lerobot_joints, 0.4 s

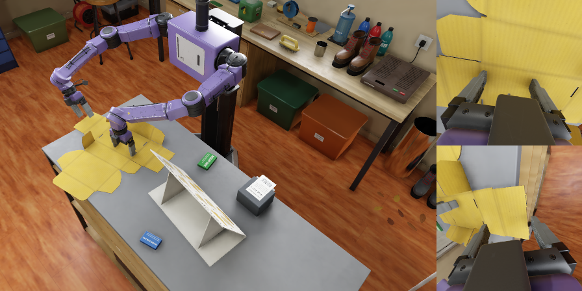R joints 79 37 90 51 -35 -96 25, 619 -252 867, -10 46 -88, 19 -86 -47, 92. L joints 81 9 83 55 -65 -94 87, 601 43 835, 1 0 -100, 21 -98 0, 94. Torso joints 741. Base. Camera 1099 1035 2065, -51 -42 -75, -69 73 6
{"right_j1.pos": 79.3, "right_j2.pos": 37.0, "right_j3.pos": 90.2, "right_j4.pos": 50.6, "right_j5.pos": -35.2, "right_j6.pos": -96.1, "right_j7.pos": 25.4, "right_grip.pos": 98, "left_j1.pos": 81.3, "left_j2.pos": 8.8, "left_j3.pos": 83.4, "left_j4.pos": 55.0, "left_j5.pos": -64.8, "left_j6.pos": -93.8, "left_j7.pos": 87.4, "left_grip.pos": 100, "t1.pos": 740.9, "forward.pos": 0.0, "left.pos": 0.0, "turn_left.pos": 0.0}

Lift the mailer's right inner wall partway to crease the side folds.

{"right_j1.pos": 77.0, "right_j2.pos": 34.1, "right_j3.pos": 90.1, "right_j4.pos": 46.4, "right_j5.pos": -34.6, "right_j6.pos": -94.6, "right_j7.pos": 22.4, "right_grip.pos": 98, "left_j1.pos": 80.0, "left_j2.pos": 8.2, "left_j3.pos": 83.2, "left_j4.pos": 53.7, "left_j5.pos": -65.5, "left_j6.pos": -92.6, "left_j7.pos": 85.9, "left_grip.pos": 100, "t1.pos": 740.0, "forward.pos": 0.0, "left.pos": 0.0, "turn_left.pos": 0.0}
